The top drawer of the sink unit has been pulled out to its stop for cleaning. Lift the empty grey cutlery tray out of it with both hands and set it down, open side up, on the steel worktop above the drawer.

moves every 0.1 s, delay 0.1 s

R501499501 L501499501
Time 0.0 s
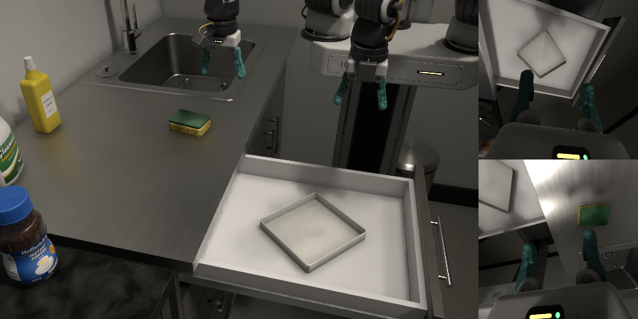C536 R493605475500600500403500525072e544508516 L563606441500600500597500475072e618516483

R504502496500498500500 L502503499501498500500
R508508488501495500460 L503510497502495501460
R513515478502492501460 L505519493504492501460
R517522469502489501460 L507527491506489501460
R520526464502487501480 L507532489508487502470
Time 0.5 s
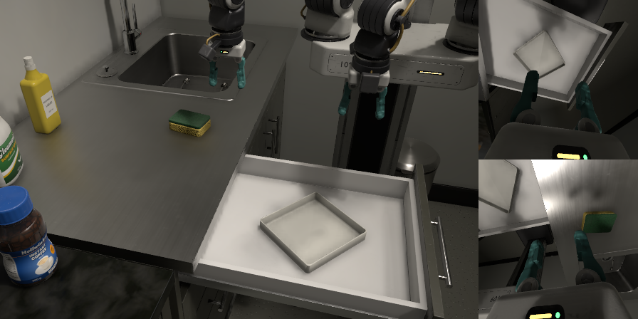C536 R496610469499600502401499517035e542509512 L564612439499600504599501483046e617517480

R523530460503485500500 L507536489509485502500
R523532460503484501500 L507537489509485502500
R523534459503483501500 L507537490508484502500
R523535460502484501500 L506537491508484502500
R522536461502484501500 L506538491508484502500
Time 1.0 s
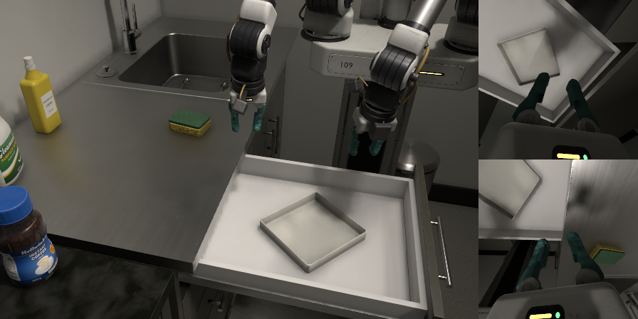C536 R508629446497600508401498487028e536522491 L567633433493598520599505513028e612530466

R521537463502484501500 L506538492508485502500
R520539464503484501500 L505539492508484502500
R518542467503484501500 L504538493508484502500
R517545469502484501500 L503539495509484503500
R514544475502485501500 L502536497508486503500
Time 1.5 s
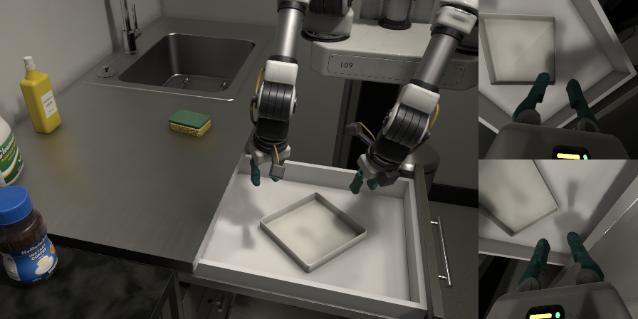C536 R517648429494599513408499462028e536537476 L569652429484594531592503539028e611543456

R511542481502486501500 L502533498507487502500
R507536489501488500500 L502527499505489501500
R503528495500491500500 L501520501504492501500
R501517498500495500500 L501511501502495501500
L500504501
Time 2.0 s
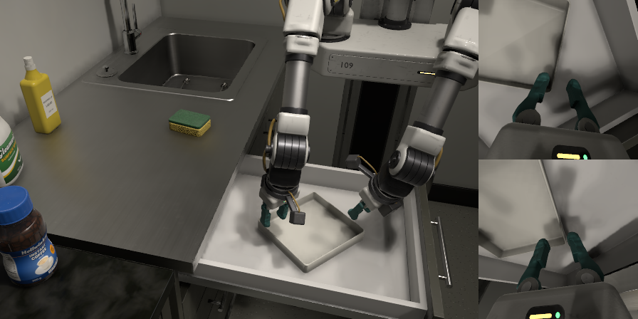C536 R521667422491598515417500444028e537557467 L570667428475589537583500556028e613558449

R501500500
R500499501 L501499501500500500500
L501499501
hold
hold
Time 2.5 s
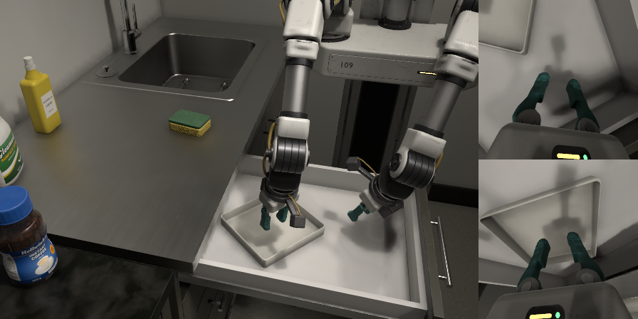C536 R521668421491598514418500443028e537559466 L570667428474589537582500557028e613559448

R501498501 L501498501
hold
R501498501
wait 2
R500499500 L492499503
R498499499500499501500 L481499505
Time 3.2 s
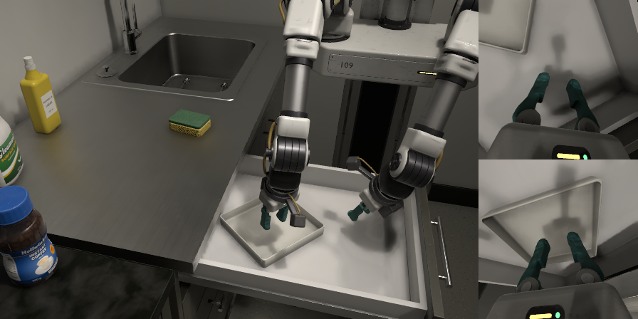C536 R521668421491598514418500443028e537558466 L570667428474589537582500557028e613559448

R497498499 L469499507
R496498498500499500500 L462500507500499500500
R495498497 L458504508
R495499497 L458510508
L472517506
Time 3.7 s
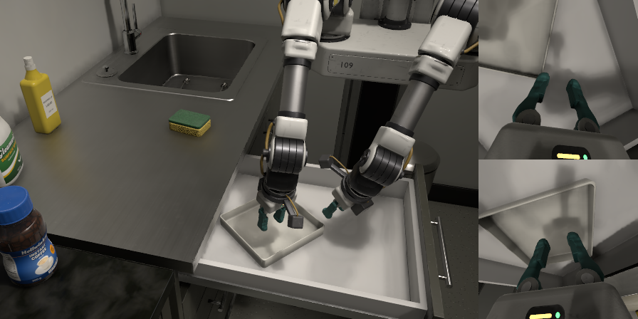C536 R519667420490598515418500442028e536560466 L551668432474589537582500557028e603569454

L489521503500499501500
L499519501
L501514501
L501507501
hold
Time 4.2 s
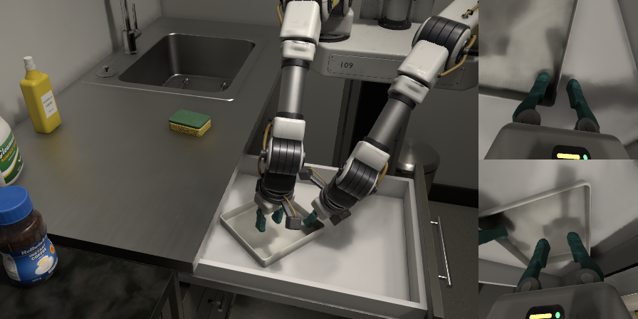C536 R518667419490598514418500442028e536560466 L546677433474589538581500558028e602579455

hold
R501499500 L502499500499500500472
hold
hold
hold
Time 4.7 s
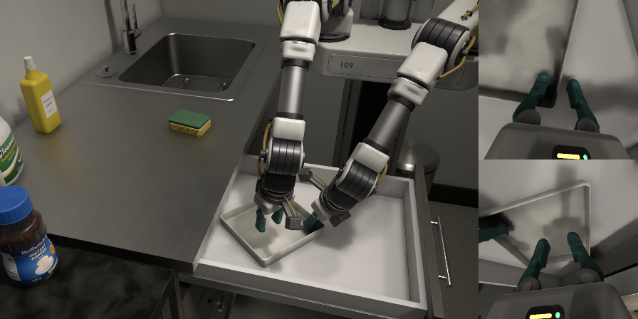C536 R518667419490598515418500442028e536560466 L546678432474589537581500558028e602579455

hold
hold
hold
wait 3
L508499499
L516499496
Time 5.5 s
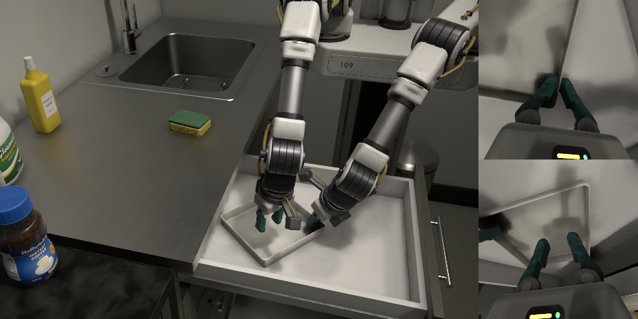C536 R518667419490598514418500442028e536560466 L546678432474589537581500558002e602579455

L526499494
L532499493
L533499492
L531499493
L526499494
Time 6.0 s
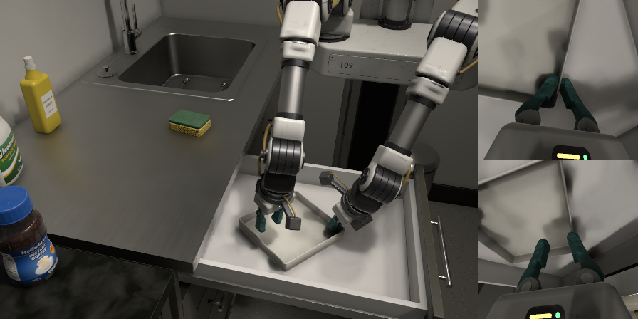C536 R518667419490598515418500442028e536560466 L559678429473589537581501558002e608573450

L519500496
L510499498
hold
hold
hold
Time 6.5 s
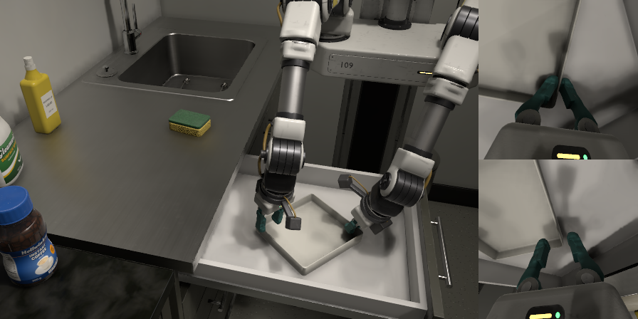C536 R518667419490598515418500442028e536560466 L567678427474589537581500558002e611571448

R500505501
R500512501
R500519501
R501521501
R501518501
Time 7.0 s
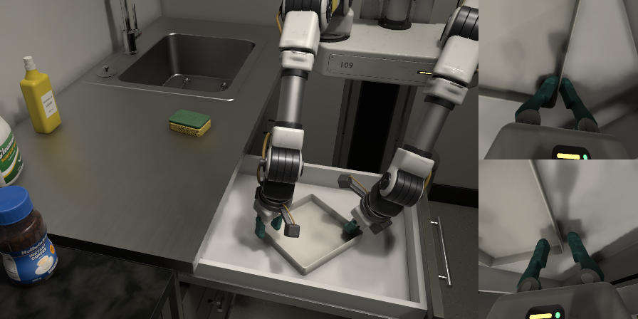C536 R518673419490598515418500442028e536565466 L566678427474589537581500558002e611571448

R501513501
R500507501
hold
hold
R501498501499500500472
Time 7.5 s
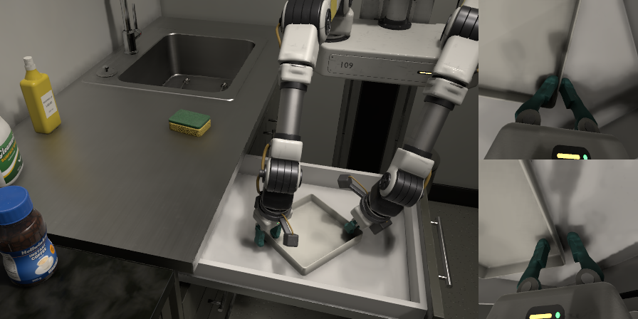C536 R518679419490598515418500442028e536570465 L566678427474589537581500558002e611571448

hold
hold
hold
hold
hold
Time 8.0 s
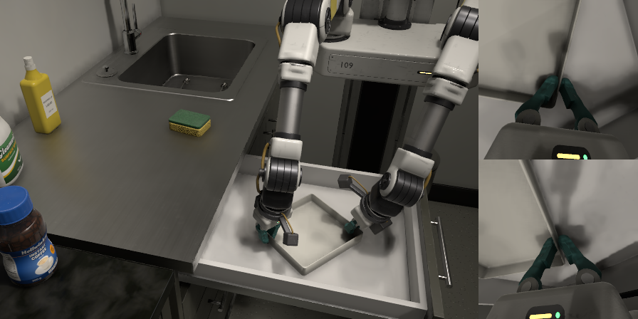C536 R518678419490599514418500442002e536570465 L567678427474589537581500558002e611571448

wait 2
R501492501 L501492501
R501484501 L501484501
R501472501 L501473501
R501464501 L500465501
R500455501 L499456501
R498449501501499500500 L498449503501499500500
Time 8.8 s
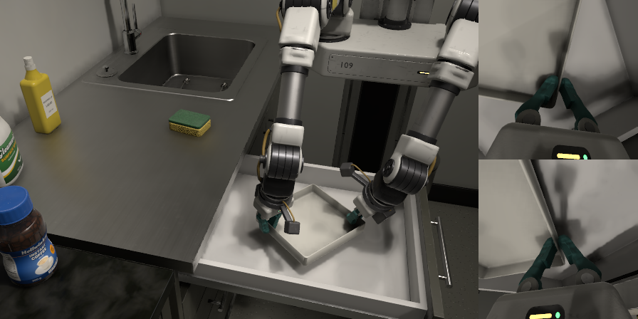C536 R518669419490599513418499442002e536561466 L567668427473589536581501558002e612562448

R495446502501498500500 L494445506501498500500
R489445503501496500500 L488445509501497500500
R480451504500494500500 L478451515501494500500
R472459505500491500500 L468459521500491500500
R465471507500489500500 L459470526500489500500
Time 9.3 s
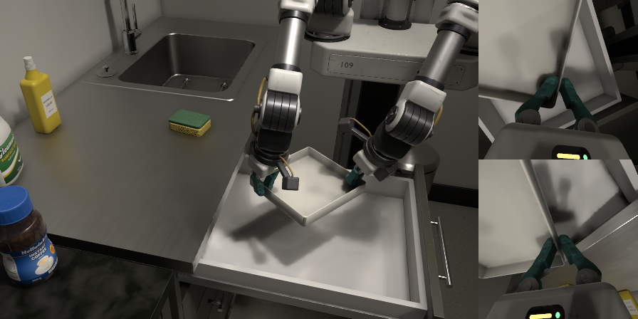C536 R513642420489599513422499438002e535542473 L561642431471589535578500563002e613541456

R460481508500488500500 L453480529500488500500
R459490509500487500500 L451489530501487501500
R459495509500487500500 L450494529500487501500
R460499509500487501500 L450498529500487501500
R461502509500487501500 L450501529500487501500
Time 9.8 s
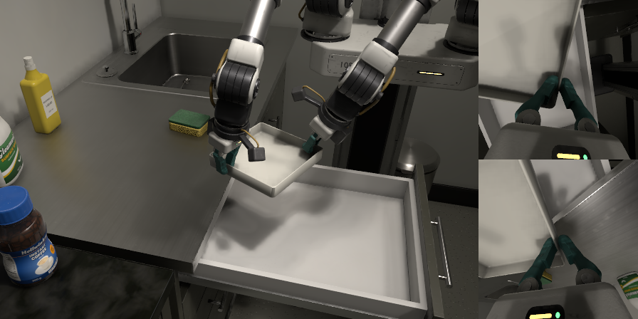C536 R492633424487599511437500422002e527540480 L537633445465589528562500578002e605537466

R462504509500487501500 L451504528500487501500
R462507509500487501500 L450505528500487501500
R463509509499487501500 L450507527500487501500
R465511510499488500500 L452509526500487501500
R468512509499489500500 L456511524499489501500
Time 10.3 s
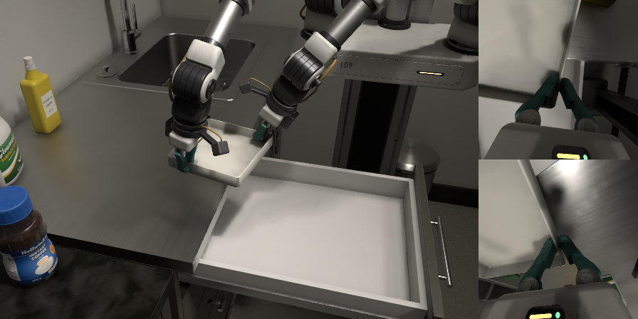C536 R472636428484598508457500410002e517546483 L511636459459589520542499591002e591545478

R472513509500490501500 L460513521499490501500
R478514507500492501500 L469514516500492501500
R484514505500494501500 L478513512500494501500
R490512503499496501500 L487512507500496501500
R495510502 L494511504
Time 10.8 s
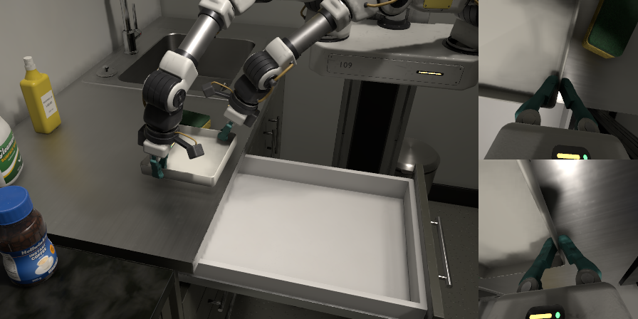C536 R458644432484598505474501404002e510557485 L490643469456589512526500597002e581566488

L500506502
R501501501
R501498500500500500500
hold
hold
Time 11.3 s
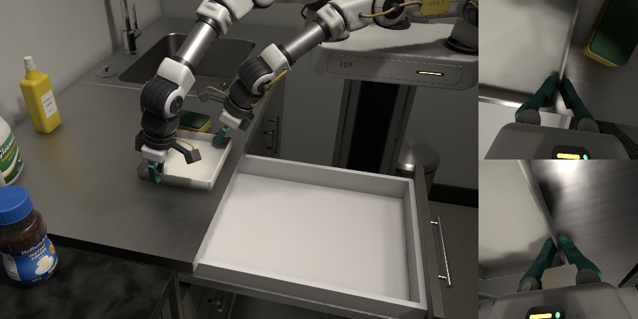C536 R457646433483598505475500403002e510558485 L489646470456589511525500597002e581568488

R501499500 L503500501
R501500500 L503502501
R501502500 L503503501
R501503500 L502504501
R501503500 L502504501
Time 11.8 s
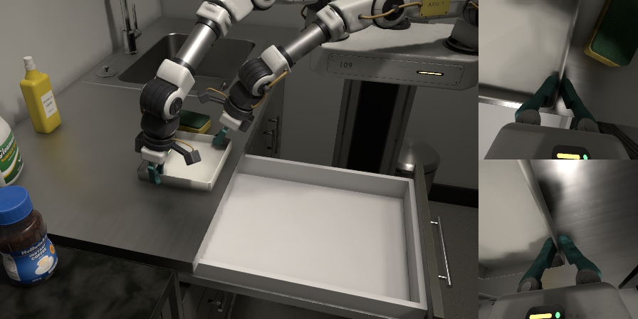C536 R457648433483598505475500403002e510559484 L489647470456589511525500597002e581570488

R501503500 L503504500
R501503500 L503504500
R501503501 L503505500
R501498501 L502499501
hold
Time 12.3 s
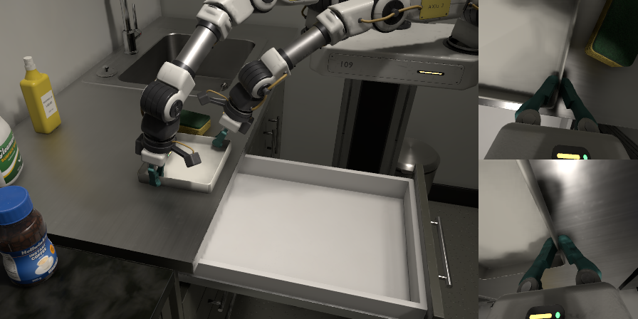C536 R457648432483598504475500403002e510561484 L489648470455589511525500597002e581571488

L502499500
hold
hold
hold
R502499500500500500518 L503499501500500500518
hold
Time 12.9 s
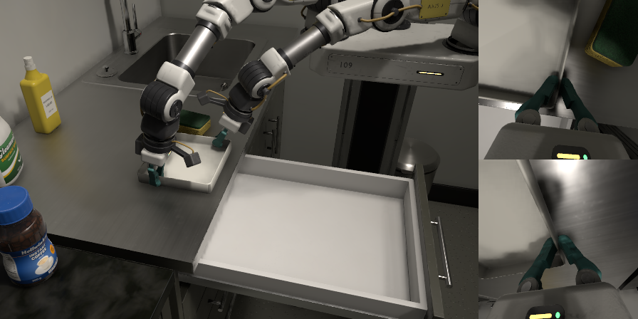C536 R457648433483598505475500403002e510560484 L489648470456589512525500597002e581570488

hold
hold
hold
hold
R501494501 L502494500
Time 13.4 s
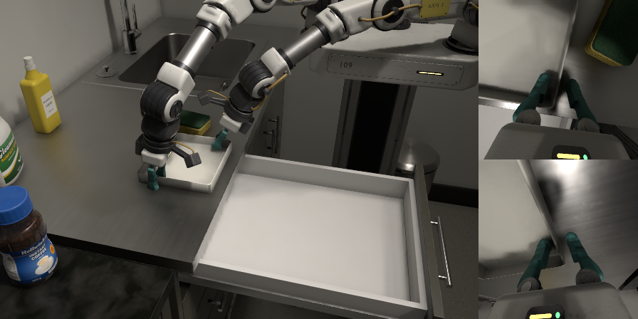C536 R457648432483598505475500403024e510560484 L489648470456589512525500597024e581570488

R501487501 L502487500
R503477503 L504477501
R507467507 L509466503
R514460513 L518460505
R523458521 L529458508
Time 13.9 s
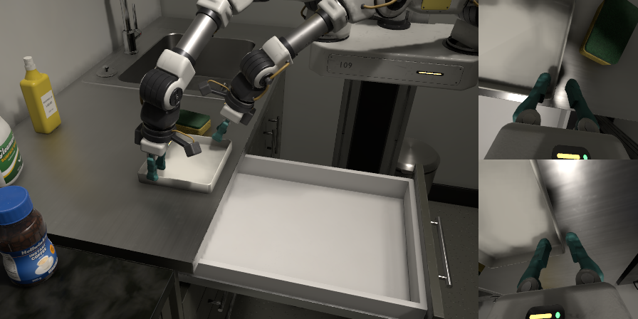C536 R458640433483598504475500403024e511553486 L490640470456589512525500597024e581561488

R528463525 L537463510
R527470526 L537470510
R520481519 L527481507500500499500
R510491510 L514491503
R503498503 L504498500
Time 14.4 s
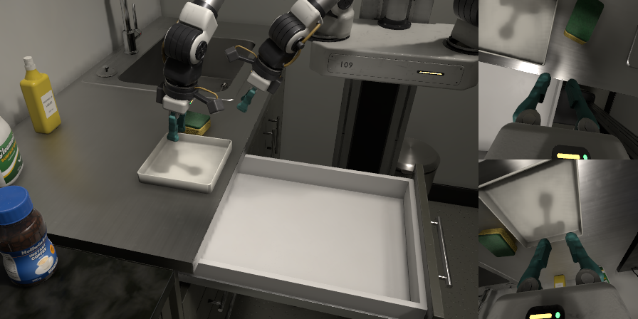C536 R470623444483598504475499403024e519530496 L506623474455589511525500597024e592534491

hold
hold
hold
hold
R502498501 L502498501
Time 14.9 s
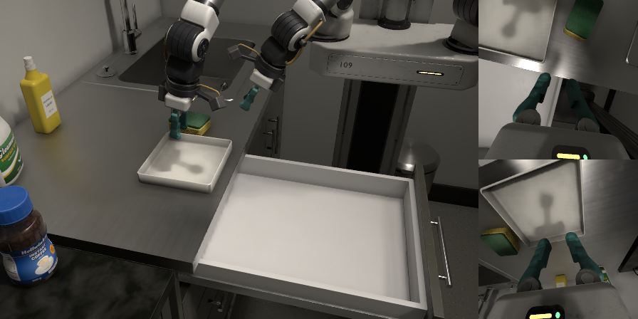C536 R470624444483598505475500403024e519530496 L506623474456589511525500597024e592534491

R502498501
hold
hold
hold
hold
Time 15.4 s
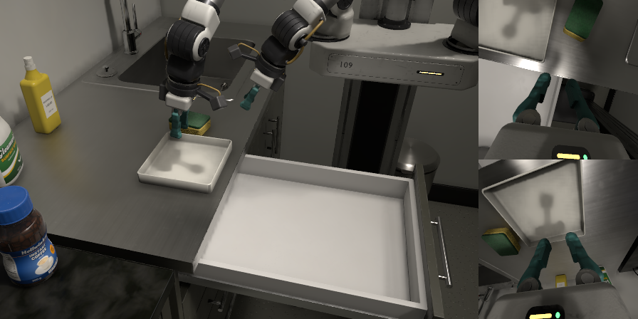C536 R470623445483599505475500403024e519530496 L507622474456589511525500597024e592534491

hold
hold
hold
hold
hold
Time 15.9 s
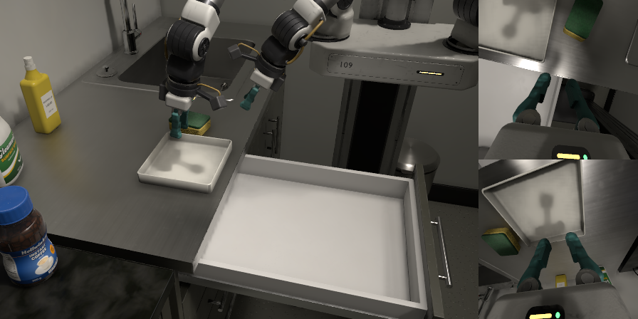C536 R470623445483599505475500403024e519530496 L507622474456589511525500597024e592534491

done
